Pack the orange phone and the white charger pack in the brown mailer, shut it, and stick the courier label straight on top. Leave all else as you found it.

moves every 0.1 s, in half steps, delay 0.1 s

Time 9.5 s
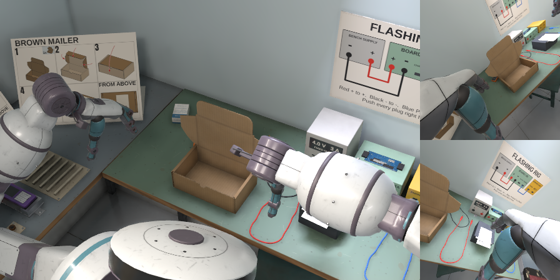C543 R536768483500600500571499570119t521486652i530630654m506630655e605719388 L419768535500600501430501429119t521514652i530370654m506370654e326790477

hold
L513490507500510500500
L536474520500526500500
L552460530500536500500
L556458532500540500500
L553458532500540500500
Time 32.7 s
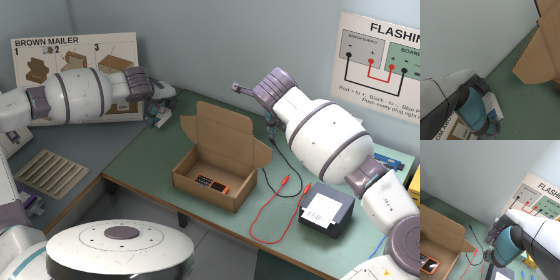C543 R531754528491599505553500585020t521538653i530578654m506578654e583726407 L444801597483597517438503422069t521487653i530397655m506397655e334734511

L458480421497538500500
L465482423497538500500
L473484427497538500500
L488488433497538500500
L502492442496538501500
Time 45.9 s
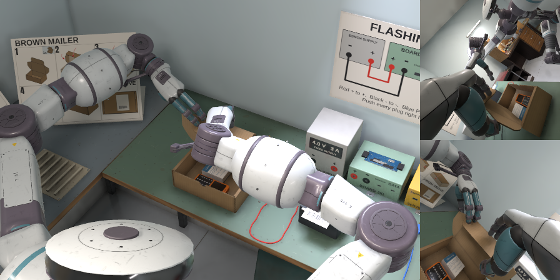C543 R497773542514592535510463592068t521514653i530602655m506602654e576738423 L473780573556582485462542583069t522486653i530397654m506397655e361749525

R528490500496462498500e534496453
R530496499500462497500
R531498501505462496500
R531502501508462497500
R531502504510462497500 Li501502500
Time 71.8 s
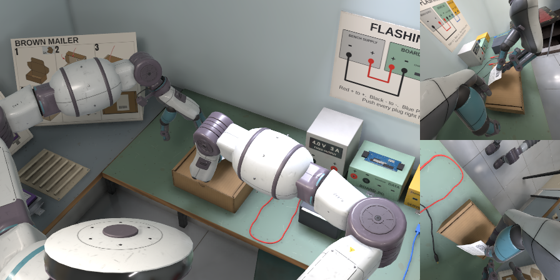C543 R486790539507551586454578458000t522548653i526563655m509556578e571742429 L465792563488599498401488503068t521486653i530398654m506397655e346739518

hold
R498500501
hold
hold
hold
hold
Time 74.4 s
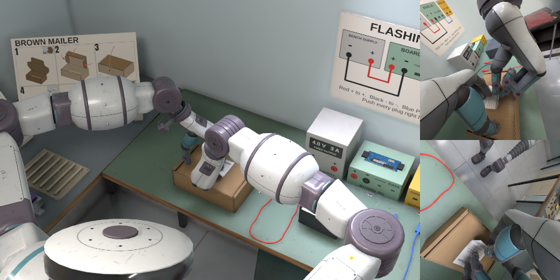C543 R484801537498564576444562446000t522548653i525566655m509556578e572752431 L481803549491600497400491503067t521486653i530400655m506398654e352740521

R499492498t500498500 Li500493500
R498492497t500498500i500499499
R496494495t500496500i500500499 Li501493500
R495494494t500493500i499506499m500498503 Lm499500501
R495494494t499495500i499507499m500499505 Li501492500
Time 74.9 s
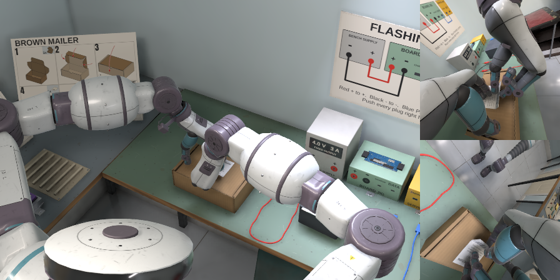C543 R484800537498564577444563446000t522543653i524571655m509556579e572751430 L481803549491600498400491503068t521486653i530400655m506397654e352740521

R495494494i499507499m500499510
R495494494 Li500492500m499500501
R494494492m500500504
R494496492m500500503
R495496494i500499500m500500503 Lm500499501
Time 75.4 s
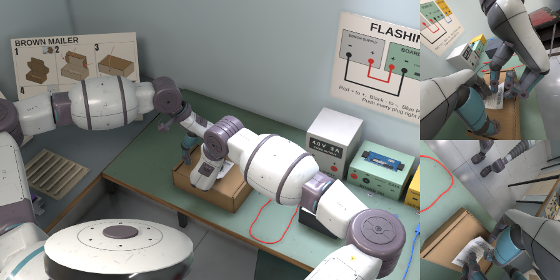C543 R483799535498564577444563446005t521540653i523578654m509554589e572751430 L480803548491600498400491503069t521486653i530396655m505398654e352740521

R498502497i500498501
R498504497m500500503 Li500496500
R498504497i500498500
R496502495
R495502494i500499500 Li500497499
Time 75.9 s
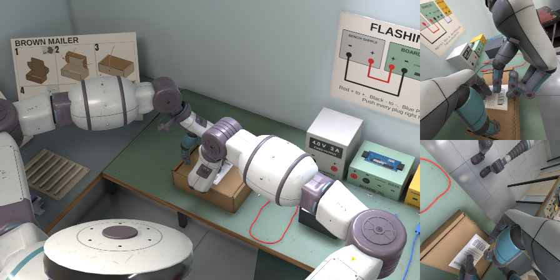C543 R482799534498564577444563446004t521540653i524576655m509554593e572751430 L480803549491600498400491503069t521486653i530396655m505398654e352740521

R491502489
R490500485
R484498474 L495520504498500507500m501499501
R481496469e503486495 Li499499501
R485498478
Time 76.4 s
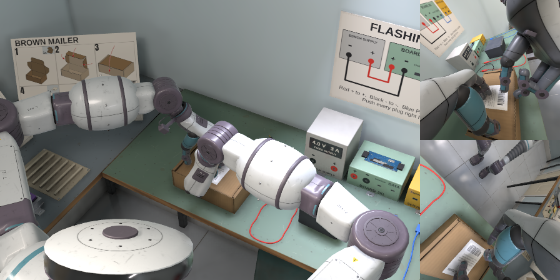C543 R478799528498564577444563446004t521540653i524575655m509554593e573750428 L481804549490600498401490503069t521486653i530396654m506398654e352740521

Li499500501m500498502
hold
Li499501500
hold
Li499501500
hold
R501504504 Li500502500m501497502
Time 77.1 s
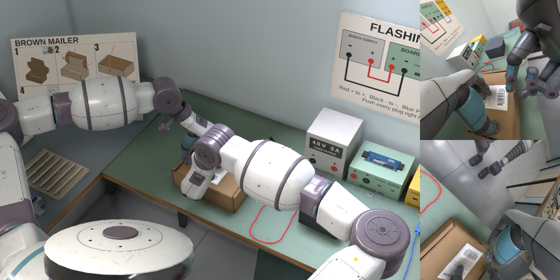C543 R477799527498564577444563446004t521540653i524575655m509554593e573749428 L481804549491600498400491503069t521486653i530396655m506399654e352740521

hold
Li500503500
hold
Li499503500m500496502
R494496487t500496500i500504500 L487518510
R483484460t500493500i499507500 L473516524i499503500
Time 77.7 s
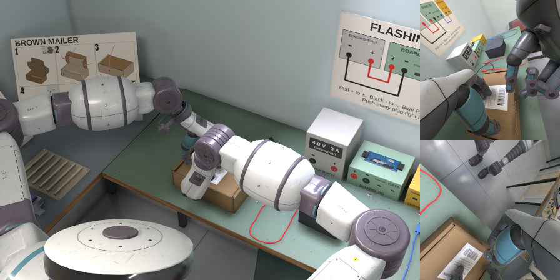C543 R477798525498564577444563446007t521539653i524577655m509554593e573749428 L480803549490600498401490503068t521486653i529399655m507397654e352740521

R490472436t500490500i499510500 L474514528498500507500
R515462426t500489501i498511500e534472453 L494516512i501499500
R543458425t500489500i498511499e545468434 L521516491m498500501
R553454425t500492500i499508500 L538516480e536492513
R554454424 L540514470e536494513
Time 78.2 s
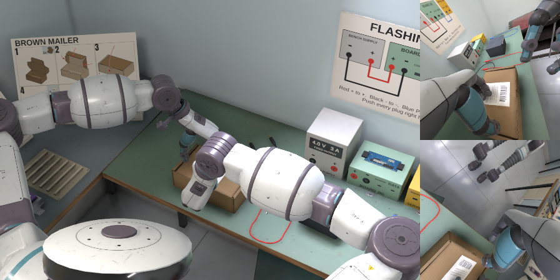C543 R481788507498563577444563446028t521525653i522592654m509554593e582743415 L481804550490599498401490503065t521486653i530399654m505402654e354739522

R553456425497500500500 L535514464e529498510
R541464442 L517514461m500491502
R520484471 L494514457i500497500
L472516458m501491502
R501502504 L461516464
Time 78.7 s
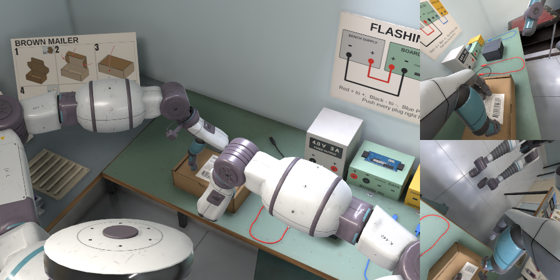C543 R489781495498564577444563446030t521523653i522593655m509554593e589740402 L484804540489599499401489502069t521486653i530397654m504396654e353738521

L457516481
L453516505i500501500m502499502
L450516524m502503502
L448518534m501506501e474516490
L449508533m500508501e477512490
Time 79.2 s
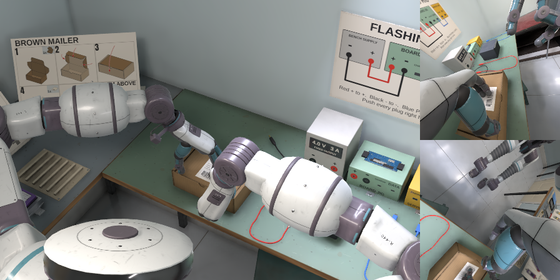C543 R490781495498564577444563446030t521523653i522593655m509554593e589740402 L474803541491600499400491504073t521486653i530398654m508389655e344740517

L454492529m499509500e480506491
L454470526m499507500
L447446524m499503499
L439432526m499500499
L433432528
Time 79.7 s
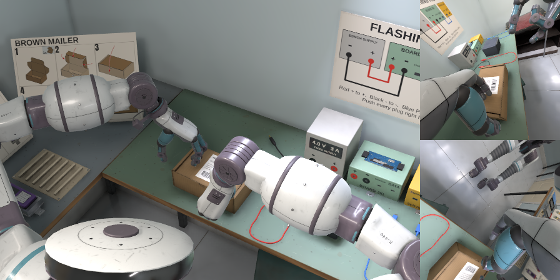C543 R490781495498564576444563446030t521523653i522593655m509554593e589740403 L460794548488599498401488503068t521486653i530398654m506399655e335740513

L431434532
L429434533
L444448526
L472474512
L492494503
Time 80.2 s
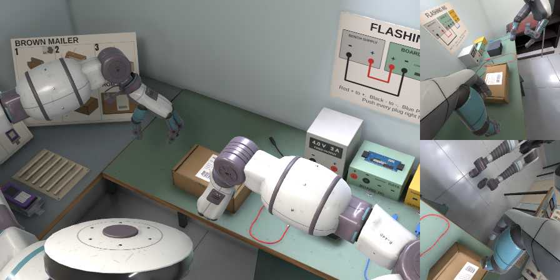C543 R489781495498564576444563446030t521523653i522593655m509554593e589740403 L445781554488599498401488503068t521486653i530398654m506398655e328739508

hold
hold
L500500500
hold
R499498498
hold
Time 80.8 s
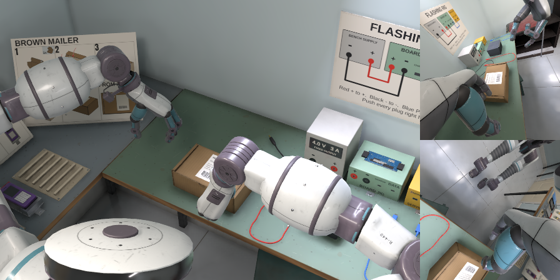C543 R489781495498564576444563446030t521523653i522593655m509554593e589740403 L445781554487599497401488503068t521486653i530398654m506398655e328739508

R499500498
hold
hold
hold
hold
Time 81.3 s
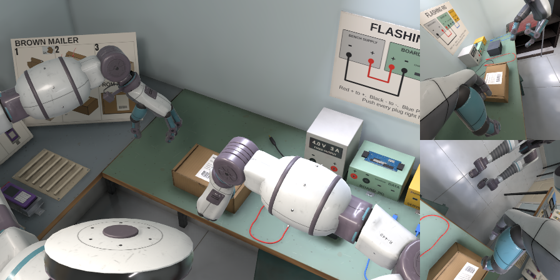C543 R489781495498564576444563446030t521523653i522593655m509554593e589740403 L446781554487599497401487503068t521486653i530398654m506398655e328739508

hold
hold
hold
hold
hold
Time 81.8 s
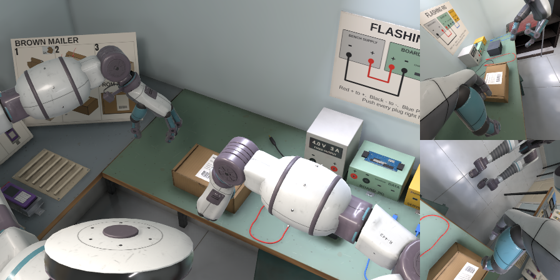C543 R489781495498564576444563446030t521523653i522593655m509554593e589740403 L446781554487599497401487503068t521486653i530398654m506398655e328739508

done
